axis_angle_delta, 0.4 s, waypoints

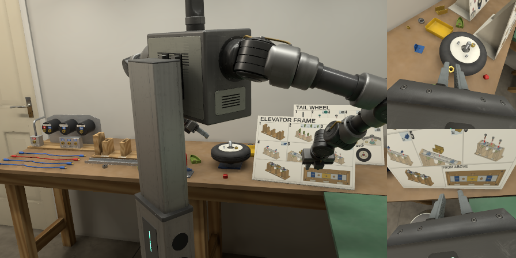R 485 -150 916, 45 54 -71, 76 -64 0, 30. L 346 388 958, 70 -30 -65, -40 -92 -1, 13. Base. Camera -588 -946 1444, 52 81 -27, 83 -55 -5

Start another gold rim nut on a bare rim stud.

right position: 0.0 0.0 0.0
left position: 3.3 -6.1 -2.3; rotation: -0.01 0.03 -1.00 18.8; gripper: 0.0
base: 0.0 0.0 0.0
